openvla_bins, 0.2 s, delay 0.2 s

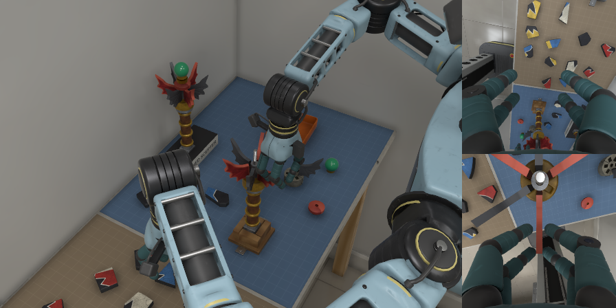R 105 49 1161, 0 73 68, 71 -48 51, 14, tips 19 -15 131, 19 15 131, -19 12 131, -19 -12 130. L -86 191 872, 0 73 69, -93 -25 27, 56, tips 18 36 131, 19 -36 131, -19 -36 131, -19 36 131. Base. Camera 1107, 0 -73 -68

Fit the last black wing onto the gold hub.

136 103 138 128 120 121 47 128 128 128 128 128 128 128 129 128 128 128 128 128 128 128 128 128 128 128 128 128 128 128 128 128 128 128 128 128 128 128 128 128 128
